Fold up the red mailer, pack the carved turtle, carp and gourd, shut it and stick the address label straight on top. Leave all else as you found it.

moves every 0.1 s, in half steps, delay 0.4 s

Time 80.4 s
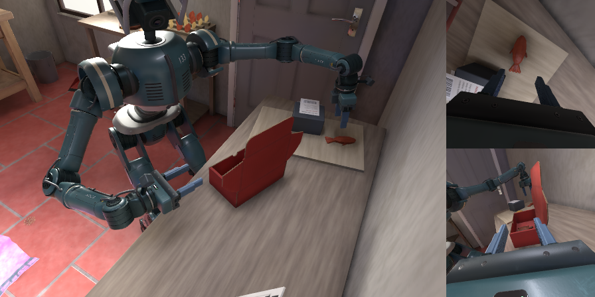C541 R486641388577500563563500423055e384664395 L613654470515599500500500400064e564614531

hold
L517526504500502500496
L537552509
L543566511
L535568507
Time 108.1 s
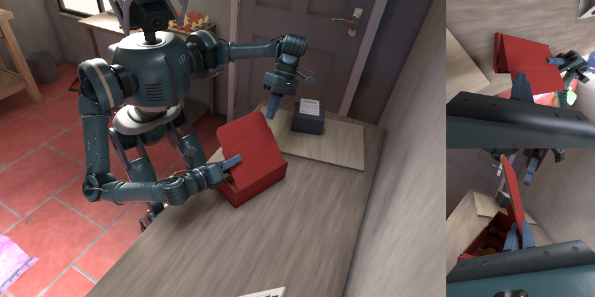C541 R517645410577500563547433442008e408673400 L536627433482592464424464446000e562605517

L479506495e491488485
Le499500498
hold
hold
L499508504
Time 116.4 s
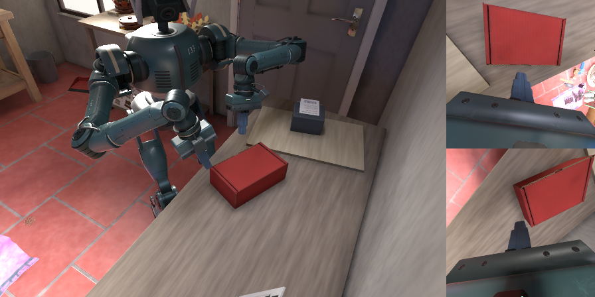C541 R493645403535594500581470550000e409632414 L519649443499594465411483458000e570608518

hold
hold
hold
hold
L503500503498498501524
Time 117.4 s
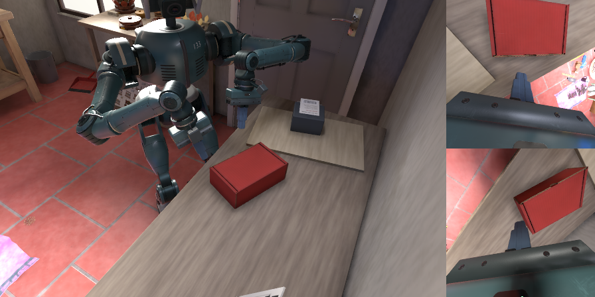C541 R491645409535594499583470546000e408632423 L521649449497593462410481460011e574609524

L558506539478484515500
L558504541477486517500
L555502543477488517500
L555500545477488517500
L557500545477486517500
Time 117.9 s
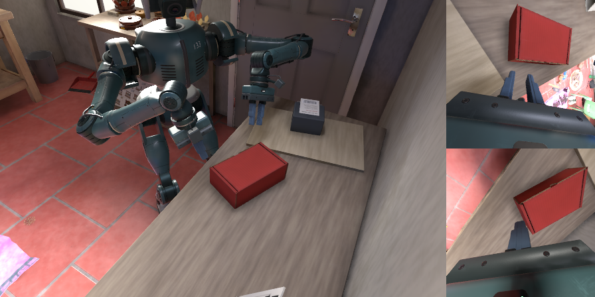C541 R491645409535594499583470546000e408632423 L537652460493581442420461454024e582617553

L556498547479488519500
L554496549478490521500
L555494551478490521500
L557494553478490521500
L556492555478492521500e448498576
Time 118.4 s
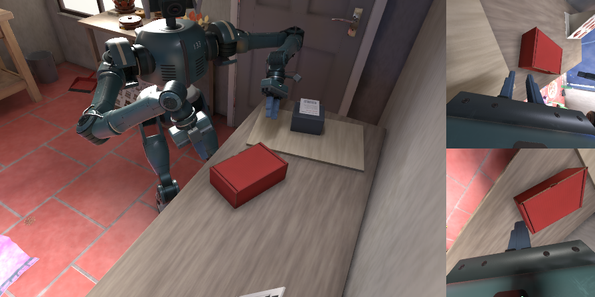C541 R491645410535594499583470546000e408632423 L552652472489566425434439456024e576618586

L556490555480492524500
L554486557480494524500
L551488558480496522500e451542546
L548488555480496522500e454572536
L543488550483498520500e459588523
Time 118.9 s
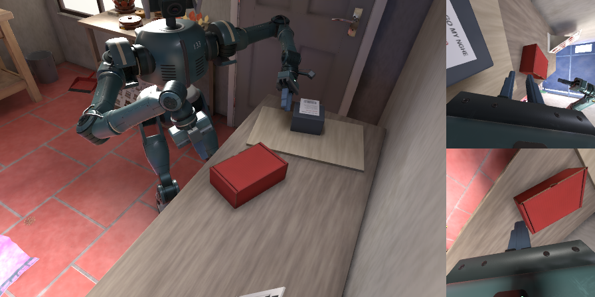C541 R491645409535594499583470546000e408632423 L567650487485546413452419465024e562617608

L543488550483498520500e462588511
L547488559482500522500e464582503
L553486569482500524500e468576496
L556486572481500526500e475562492
L558486574481500526500e486544488
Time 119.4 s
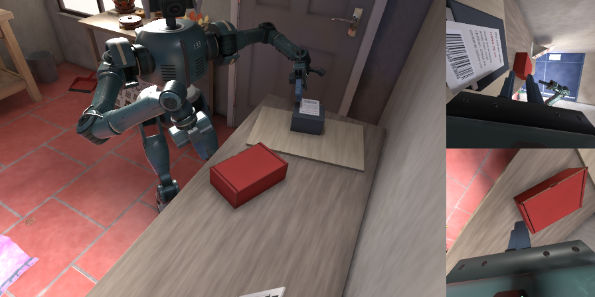C541 R491645410535594499583470546000e408632423 L578647500481529406469408478024e550635617

L557486576482502524500e494542482
L551490568484502521500e500544475
L530496538493502513500e502528482
L508498510
L500498498500500500500
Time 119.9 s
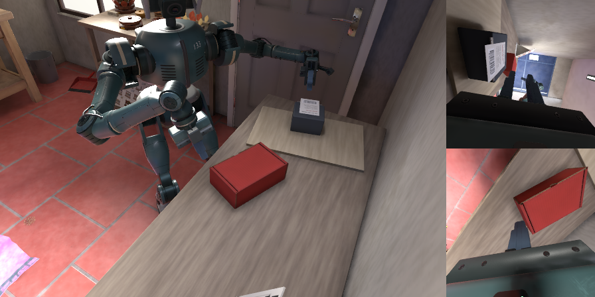C541 R491645409535594499583470546000e408632423 L593644519477507403492400495024e544651614

hold
L500500500
hold
hold
hold
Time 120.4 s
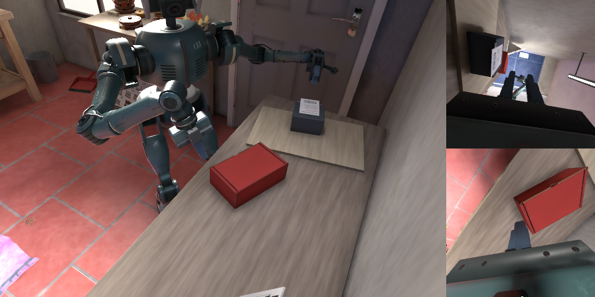C541 R491645409535594499583470546000e408632423 L598642526476500403500400500024e545654612

L497530497e490526489
L495560497e484540482
L495572495e482540483
L494566492500498500500e481542479
L490552475e484542473
L487536460e492532475
L487518460
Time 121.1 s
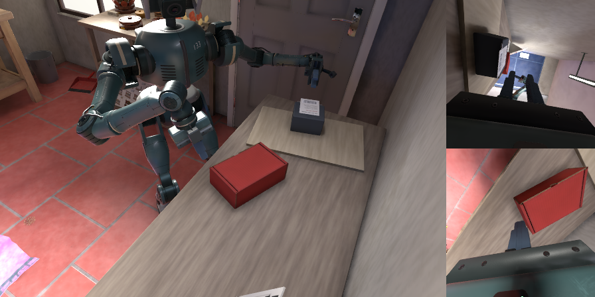C541 R491645410535594499583470546000e408632423 L598651526476500403500400500024e542661609

L493504469
L494500476
L495500478
L495500486
hold
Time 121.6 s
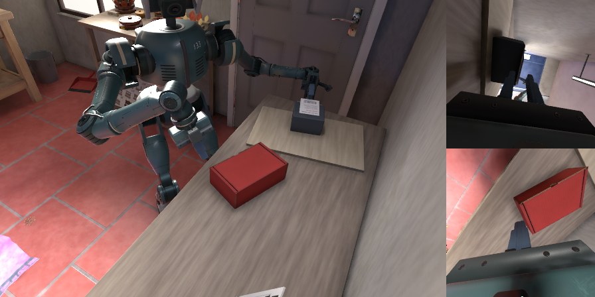C541 R491645409535594499583470546000e408632423 L595661517476500403500400500024e541668604

L500500500
L500500500500500500476
L500500500
hold
hold
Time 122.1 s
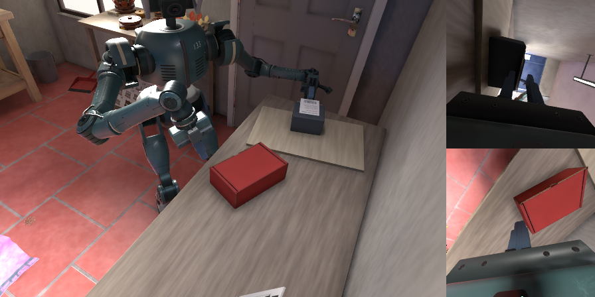C541 R491645409535594499583470546000e408632423 L594661514476500403500400500024e541668603

hold
hold
hold
hold
R535500482500492500500 L501488504
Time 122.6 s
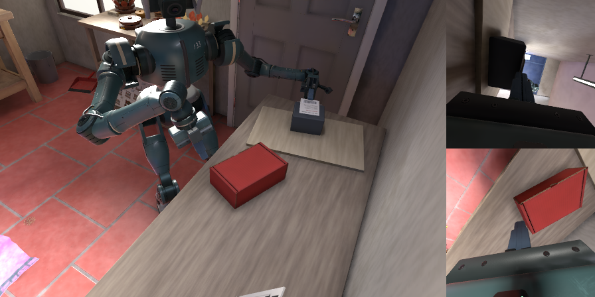C541 R491645409535594499583470546000e408632423 L594661514476500403500400500000e541668603

R572502467500486500500 L502474509
R590502463500482500500 L506458518
R586500462500482500500 L505444520
R582500461500484500500 L495432505500498500500
R580500462499484498500 L484428482500496500500
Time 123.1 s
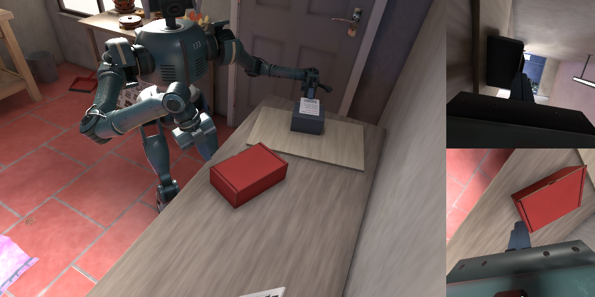C541 R501645405535594501580470552000e415630423 L594657515477500403500400500000e541667604

R554500474498490500500 L469450457502490500500
R521500491498496500500 L458484436502486500500
L451502426502482500500e482508506
L449506423504482499500e488502505
L451508426504482499500e502488509
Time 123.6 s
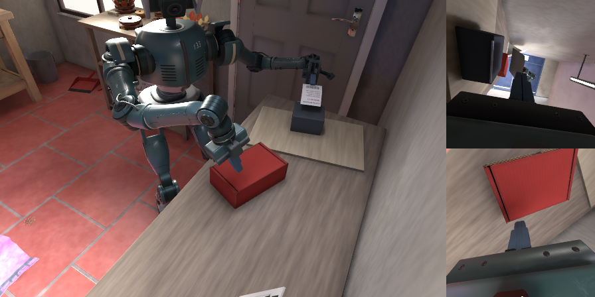C541 R519645397534594506573470561000e438619429 L591642513480501402500400499000e543662608

L452508428504482501500e517470513
L453508433504482501500
L454508435504482499500
L467506450502486499500
L473504467500492500500
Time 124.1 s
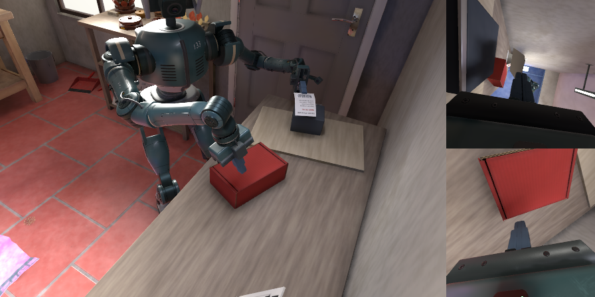C541 R519645397535594505573470562000e438619429 L577644491498505400500400495000e542659610

L483500479
L481500479500496502500
L485502478502494500500
L485506478502494500500
L486504480502494500500
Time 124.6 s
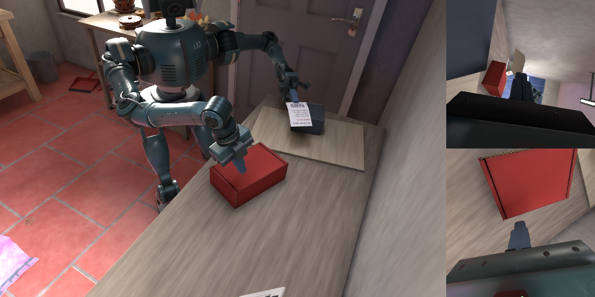C541 R519645397535594505573470562000e438619429 L569644481507506400500400494000e559631610

L480502472500492500500
L464504454502488500500
L453508439504484501500
L450512436506482501500
L452510438504482501500
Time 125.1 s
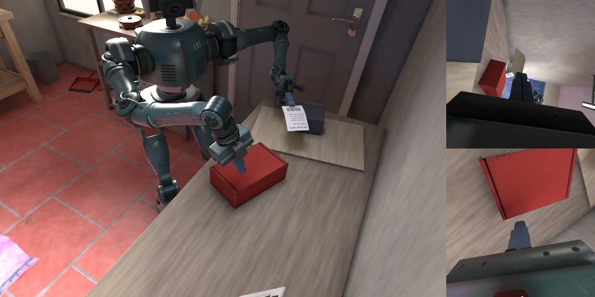C541 R519645397535594505573470562000e438619429 L564645473514506401501400494000e568621601

L449508440504482501500
L449506440504480501500
L451506442504480501500
L447506441504482501500e487500346
L448504444503482503500e472484351
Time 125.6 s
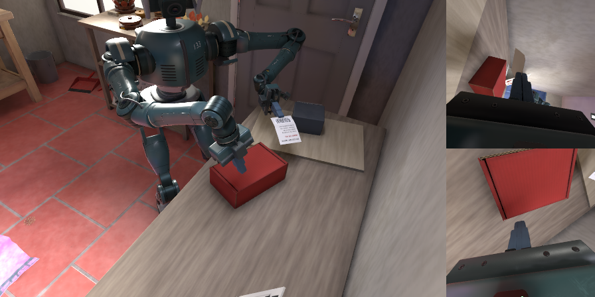C541 R519645397535594505573470562000e438619429 L550647457529511405503401490000e581621567

L446502443503482503500e456470353
Re500500500 L446500445504482501500e443466364
L445498447504482501500e434462378
L445498449502482500500e424466390
L443496449501484502500e415464402
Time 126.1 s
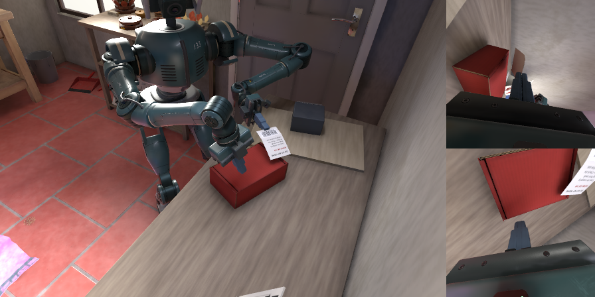C541 R519645397535594505573470562000e438619429 L538648442543514411507401488000e577619527

L441496448503484503500e410462414
L454508462503486503500e421472435
L478528482e450486463
L497540497e477498484
L500542500
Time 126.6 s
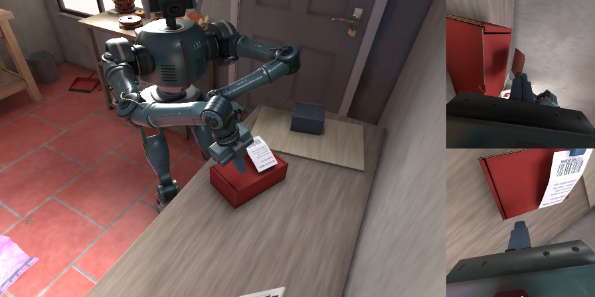C541 R519645397535594505573470562000e438620429 L521648427558517420510401487000e556609498

L498534500
L500516500
hold
hold
L500500500
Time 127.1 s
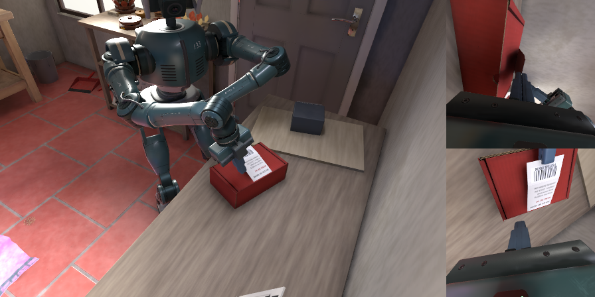C541 R519645397535594505573470562000e438620429 L520656426559517421511402486000e548609493

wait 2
R527508523 L500500502
R554514547 L497500505
R566518556 L496500507
R559524552 L495500505
R544542540500498500500
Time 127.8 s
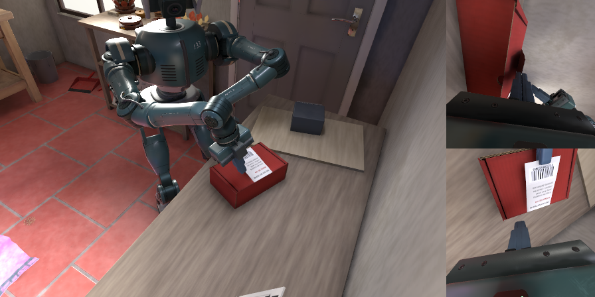C541 R523646400535594505573470562000e440620430 L520657426559517421511402486000e548610493

R529558526
R514552512
R503534503
R500522498 L502500499
R500522498
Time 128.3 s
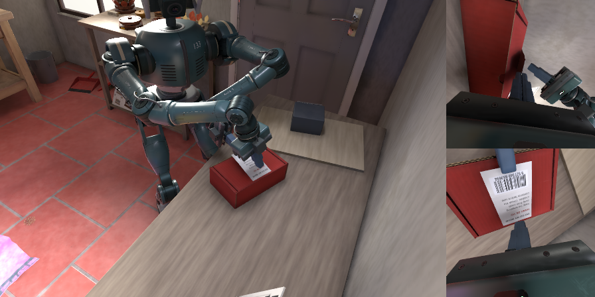C541 R535655410534594506572470562000e448624435 L519657427559517421511402486000e548610492

L502500499
L502500499500500500511
R500514498 L500500500
hold
hold
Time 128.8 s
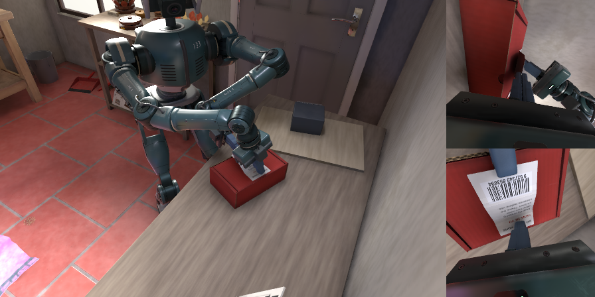C541 R535661411535594506572469562000e448627435 L519657427559517421511402486000e548610492

hold
hold
L501502502
L496502524
R500510500 L494494548
R500494500 L498462555495500495500
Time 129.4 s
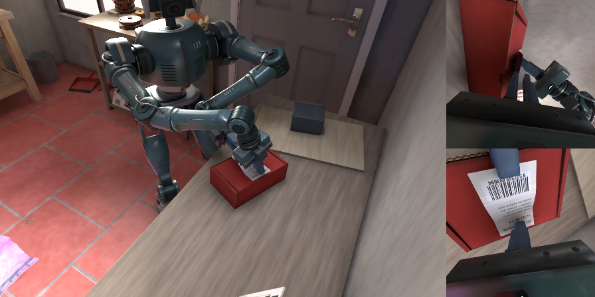C541 R535661411535594506572469562000e448627435 L519657427559517421511401486011e548610492

R497480503 L508430551490498491500
R479478528 L518414552488498491500e514436526
R461490550 L528414554488498491540e514420534
R467510539 L534416554488498489540e508408541
R488518516e484524496 L533424550488498491540e501408544
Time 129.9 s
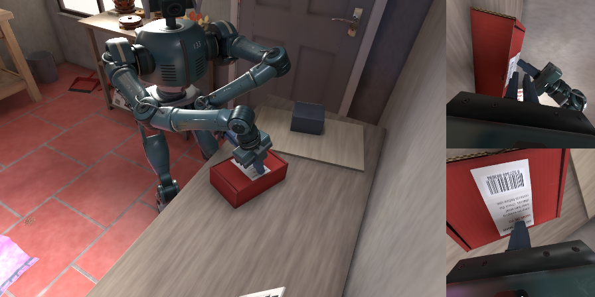C541 R535659411534594506572470562000e448626435 L519649438560513421508401490011e550605495

R499522504 L521454530491500494540e499442531
R500520500 L508484510497500497540
L502498500500498500540
R500512498 L500502498500498500540
L500502498500500500540
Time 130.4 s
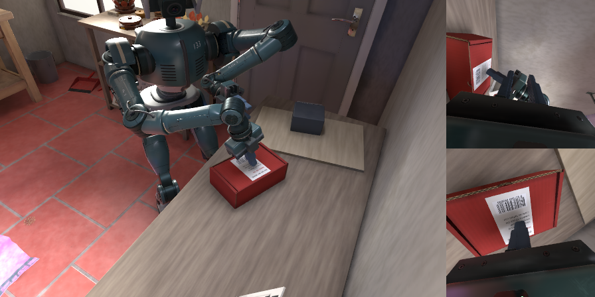C541 R530660418534594506572470562000e440632431 L526630450561500420500400500039e552584505

R500508498 L500502498500500500540
R500492498
R497478503
R478478530
R463492550
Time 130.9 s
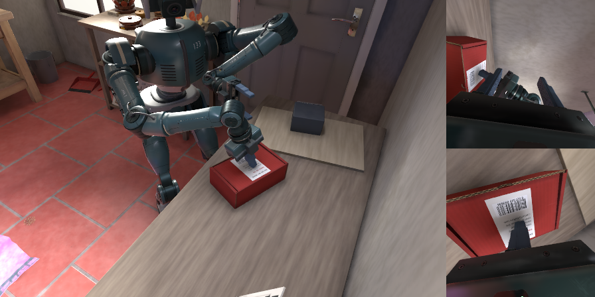C541 R530661419535594506572469562000e440632431 L526629451561500421500400500084e552584505

R470510538
R488518516 L500500500
R498522501
R500520500500500500500
R500512500
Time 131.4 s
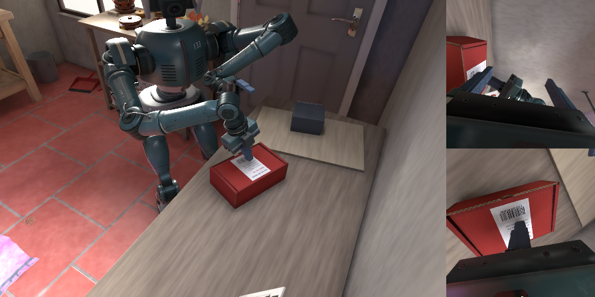C541 R525658425535594506572470562000e435634429 L526629450561500421500400500110e552584505

hold
hold
hold
hold
hold
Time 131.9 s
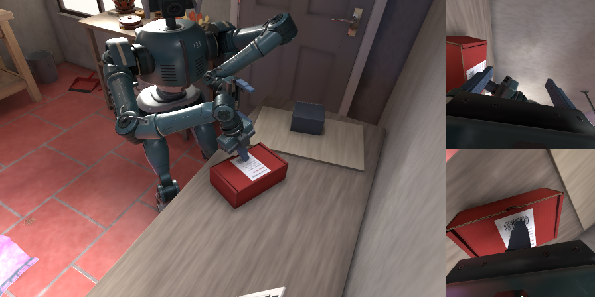C541 R524661426535594506572469562000e434636429 L526629451561500421500400500110e552584505

hold
L500500498
hold
hold
L500500498
hold
hold
R500512500
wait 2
R500506500
R500474500
R495436497500500500540
R479416486500500500540e496466493
R457426475500500500540
R438446466500500500540
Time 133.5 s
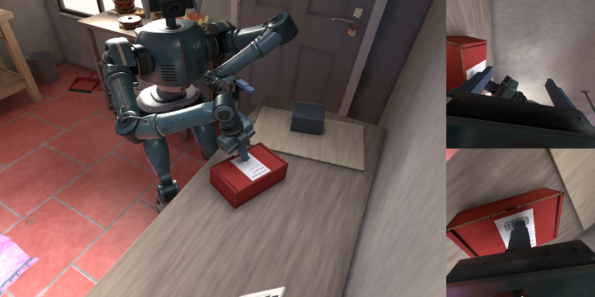C541 R524660426534594506572470562000e434635429 L526629450561500421500400500110e552584505

R428458459500500500540
R422466458500500500540e433480479
R424470458500500500540e433472481
R422470458501500502540e435472486
R427470461501500502540e438472491
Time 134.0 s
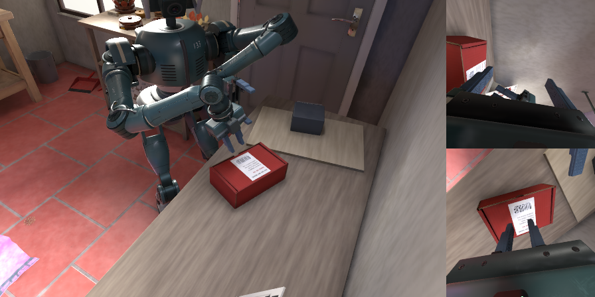C541 R509641418535593506572469562044e426628425 L526629450561500421500400500110e552584505

R454482476500500500540e454476495
R484494490500500500535e484488498
hold
hold
hold
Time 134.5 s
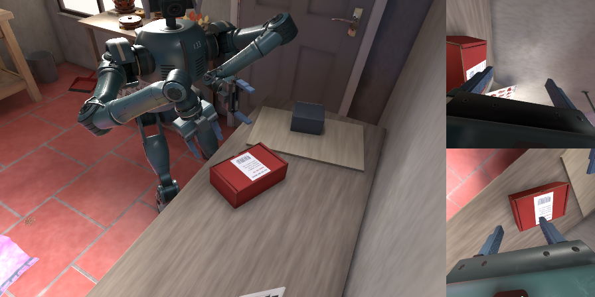C541 R493635409535594506572469562089e410621422 L526629450561500421500400500110e552584505

hold
hold
hold
hold
hold
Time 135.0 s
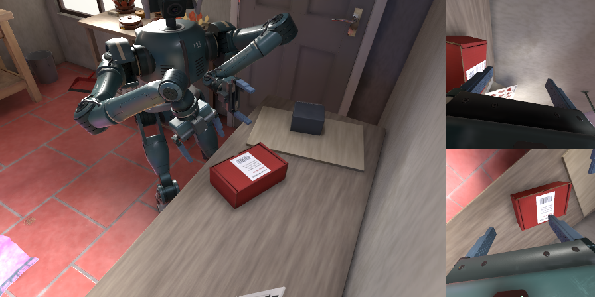C541 R493635409534594506572470562110e410621422 L526629450561500421500400500110e552584505

hold
hold
hold
hold
hold
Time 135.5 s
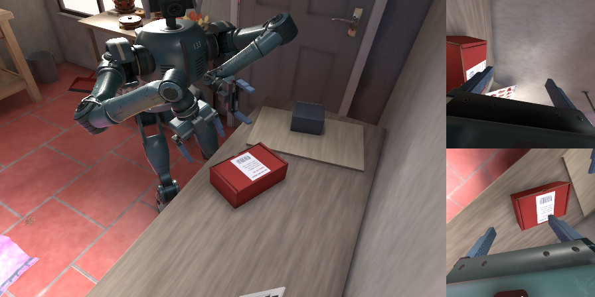C541 R493635409534594506572470562110e410621422 L526629450561500421500400500110e552584505

hold
hold
hold
hold
hold
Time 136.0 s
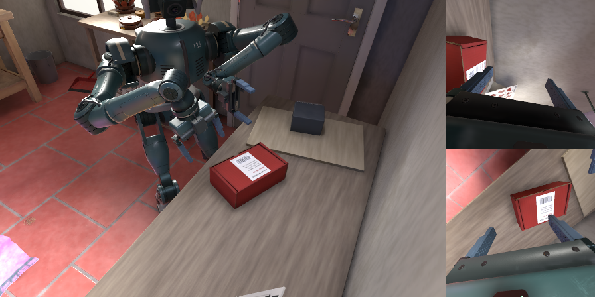C541 R493635409534594506572470562110e410621422 L526629450561500421500400500110e552584505

done
